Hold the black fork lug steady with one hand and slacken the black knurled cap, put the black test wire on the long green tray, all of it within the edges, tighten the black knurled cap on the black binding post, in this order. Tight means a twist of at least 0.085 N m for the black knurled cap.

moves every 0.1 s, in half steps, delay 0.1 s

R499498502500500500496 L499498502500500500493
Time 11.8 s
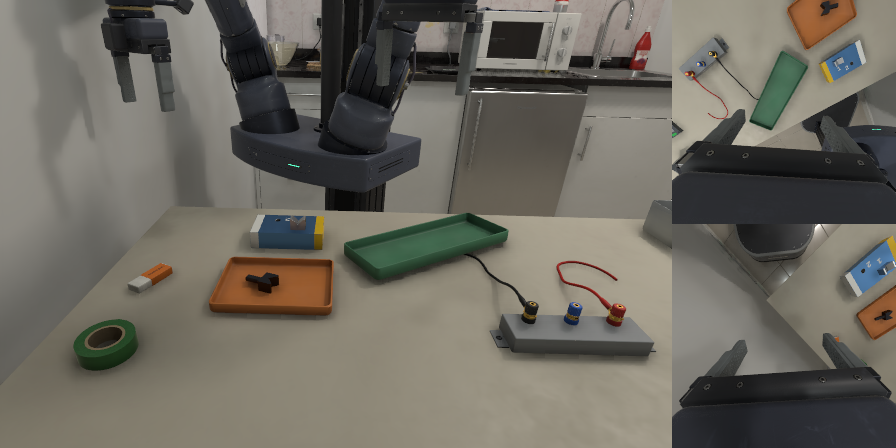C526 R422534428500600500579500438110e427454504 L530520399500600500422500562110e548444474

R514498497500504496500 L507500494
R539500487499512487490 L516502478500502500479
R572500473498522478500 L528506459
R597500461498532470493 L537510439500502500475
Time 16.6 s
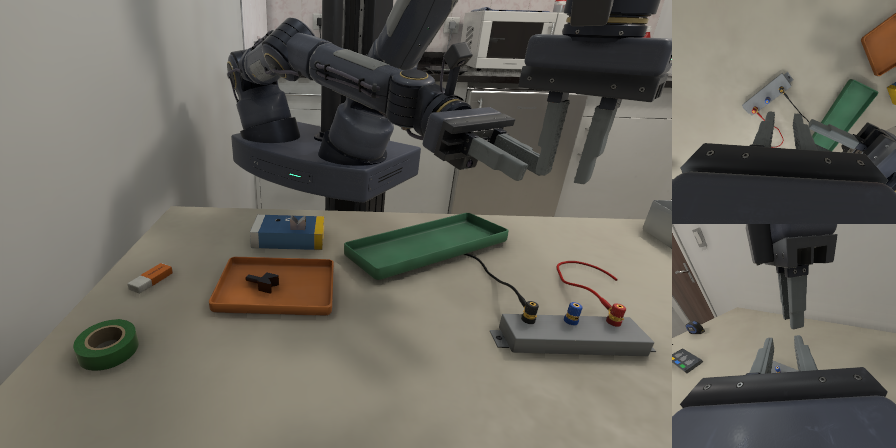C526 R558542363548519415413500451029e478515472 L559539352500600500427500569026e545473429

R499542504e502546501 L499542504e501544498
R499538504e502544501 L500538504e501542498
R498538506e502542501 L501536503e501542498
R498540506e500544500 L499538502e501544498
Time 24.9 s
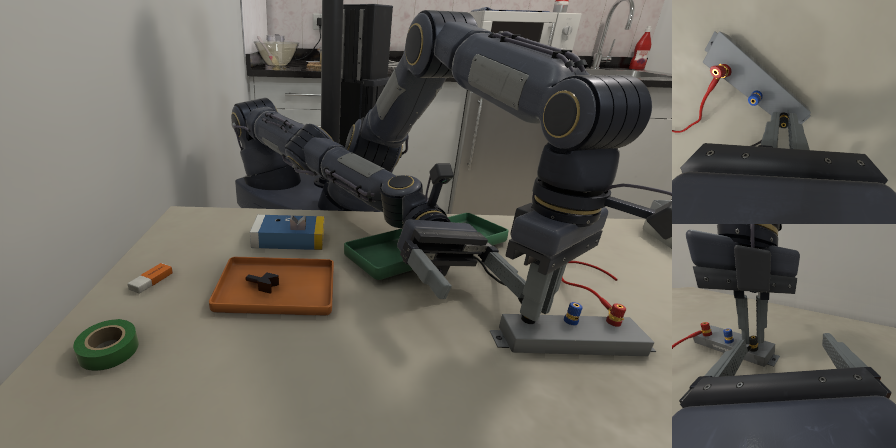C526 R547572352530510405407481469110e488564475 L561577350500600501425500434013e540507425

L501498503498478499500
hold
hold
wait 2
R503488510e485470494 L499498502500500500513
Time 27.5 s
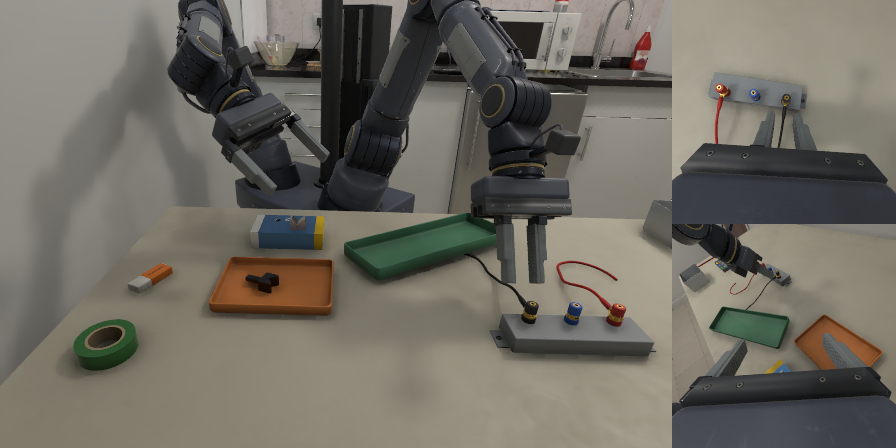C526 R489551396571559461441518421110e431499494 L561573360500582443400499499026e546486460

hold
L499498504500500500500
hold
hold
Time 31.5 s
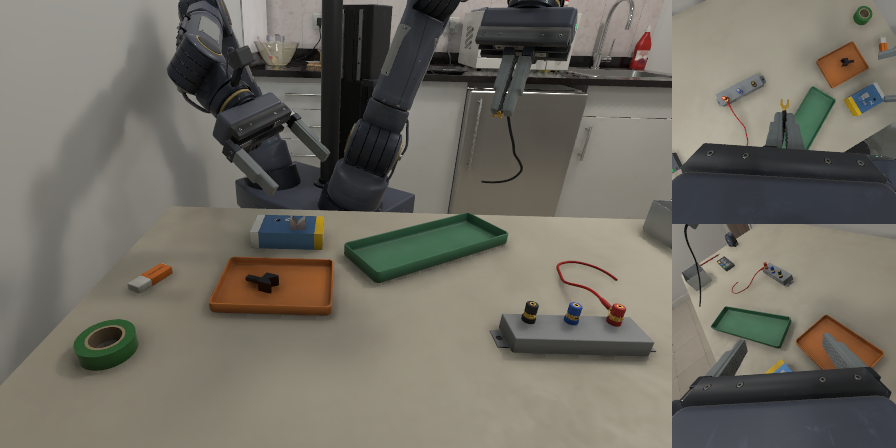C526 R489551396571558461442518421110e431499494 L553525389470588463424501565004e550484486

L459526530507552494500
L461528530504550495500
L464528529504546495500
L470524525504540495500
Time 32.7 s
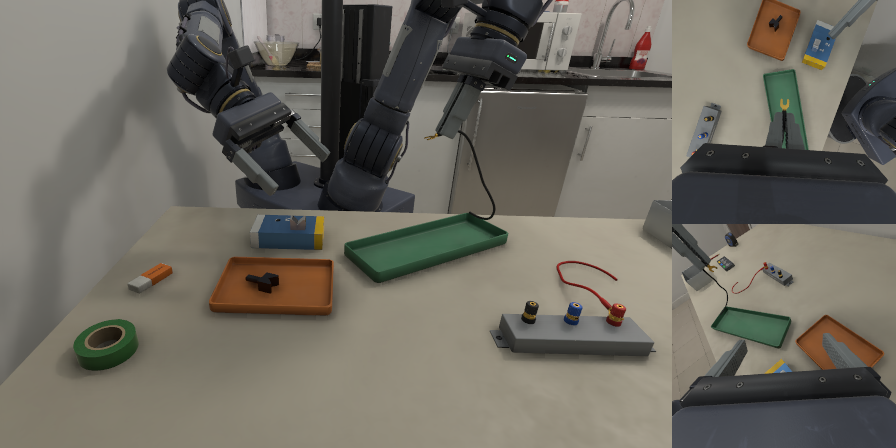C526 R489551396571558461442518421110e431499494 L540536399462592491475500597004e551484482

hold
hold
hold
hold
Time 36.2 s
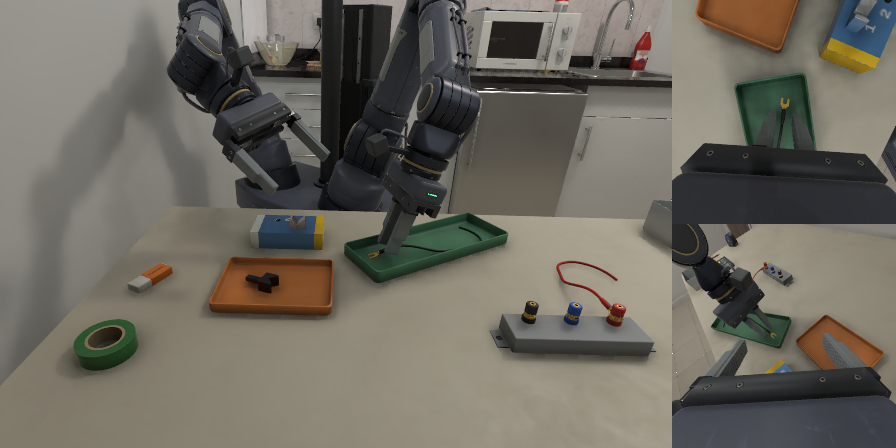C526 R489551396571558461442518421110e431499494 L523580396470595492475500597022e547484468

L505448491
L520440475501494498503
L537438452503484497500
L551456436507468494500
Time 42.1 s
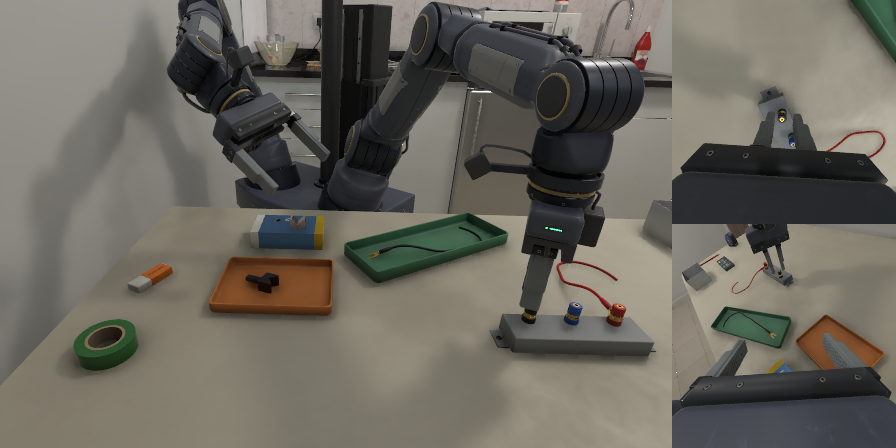C526 R489551396571558461442518421110e431499494 L560570352500600500545500589026e543503430

L502436530
L499452525
L499474515
hold
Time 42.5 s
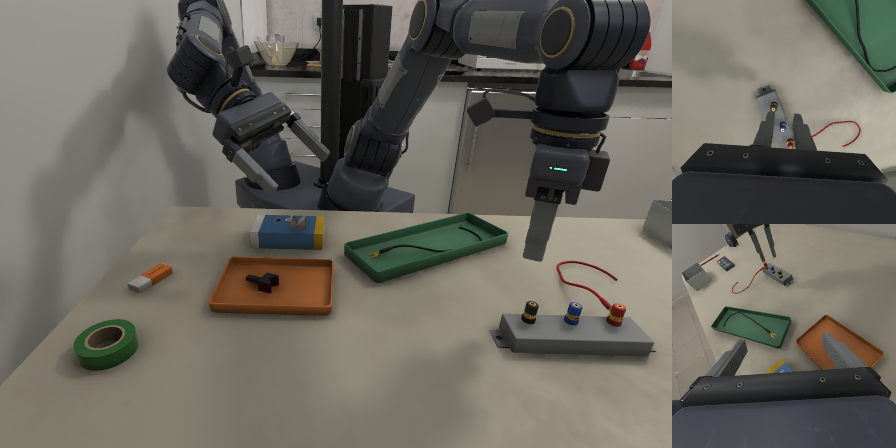C526 R489551396571558461442518421110e431499494 L560558357500600500545500589026e543499435

hold
hold
hold
hold
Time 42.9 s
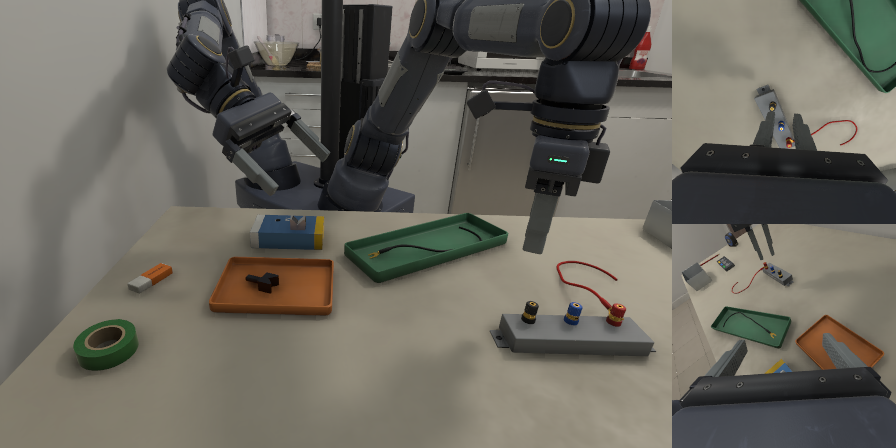C526 R489551396571558461442518421110e431499494 L560558358500600500545500589026e543499435

hold
hold
hold
hold
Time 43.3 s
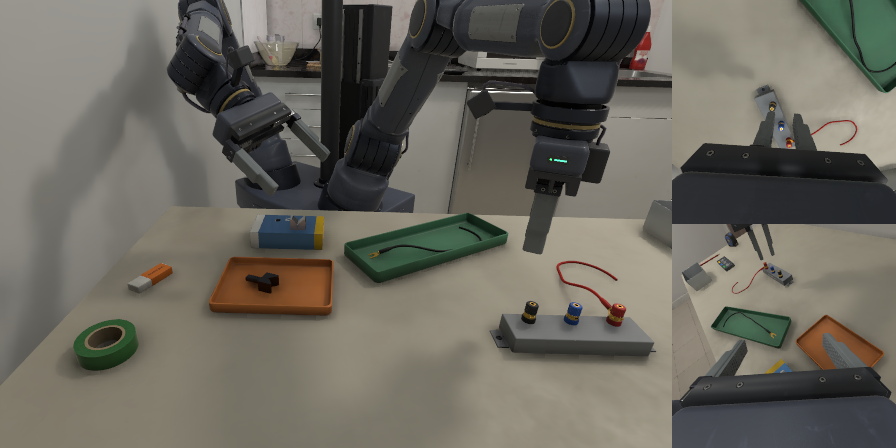C526 R489551396571558461442518421110e431499494 L560558358500600500545500589026e543499435

hold
hold
hold
hold
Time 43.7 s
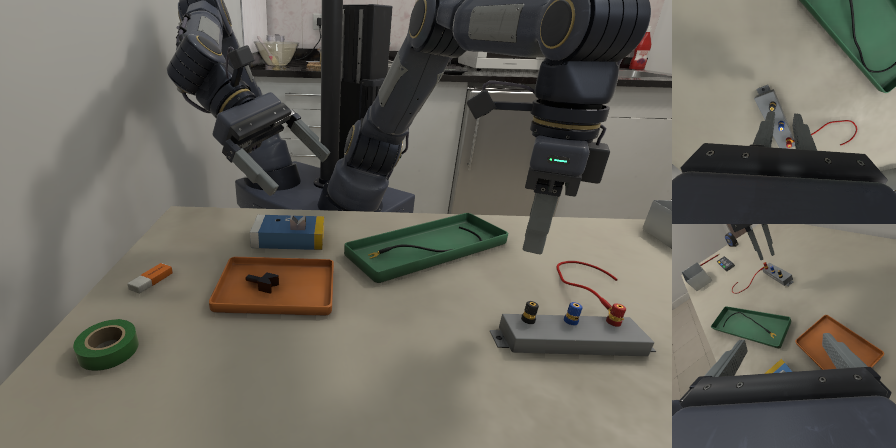C526 R489551396571558461442518421110e431499494 L560558358500600500545500589026e543499435

done
